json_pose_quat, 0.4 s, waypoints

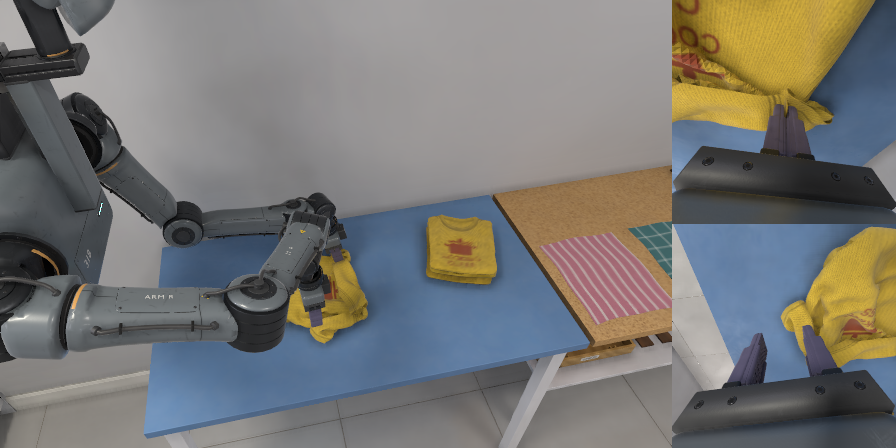R 474 0 933, 2 0 -100, -6 100 0, 47. L 584 269 830, 20 1 -98, 0 100 1, 4. Base. Camera 427 -716 1895, 12 72 -68, 98 -19 -4
{"right": {"position": [0.474, 0.000, 0.933], "rotation": [0.012, -0.032, 0.999, 0.002], "gripper": 0.047}, "left": {"position": [0.584, 0.269, 0.830], "rotation": [0.102, 0.003, 0.995, 0.003], "gripper": 0.004}, "base": [0.000, 0.000, 0.000]}

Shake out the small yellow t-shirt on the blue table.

{"right": {"position": [0.518, 0.025, 0.908], "rotation": [0.057, -0.005, 0.998, 0.000], "gripper": 0.056}, "left": {"position": [0.584, 0.268, 0.830], "rotation": [0.102, 0.002, 0.995, 0.003], "gripper": 0.001}}
